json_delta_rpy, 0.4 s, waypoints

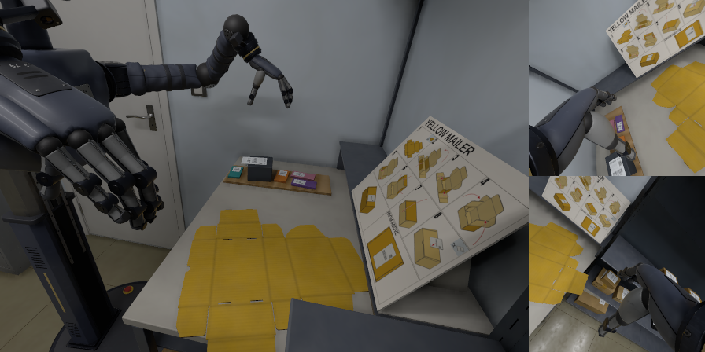R 453 -393 413, -2 2 -100, 100 -5 -2, 96, tips 15 -12 123, 21 106 124, 4 106 125, -13 107 122, -28 104 102. L 590 195 402, 0 0 -100, -100 0 0, 96, tips 15 12 123, 21 -106 124, 4 -106 125, -13 -107 122, -28 -104 102. Base. Camera 640 -600 564, -6 88 -47, 99 9 4

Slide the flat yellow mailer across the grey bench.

{"right": {"position": {"x": -2.7, "y": -29.1, "z": -84.2}, "rotation": {"roll": 2.2, "pitch": 4.2, "yaw": -4.0}}, "left": {"position": {"x": 0.2, "y": 0.0, "z": -0.1}}}
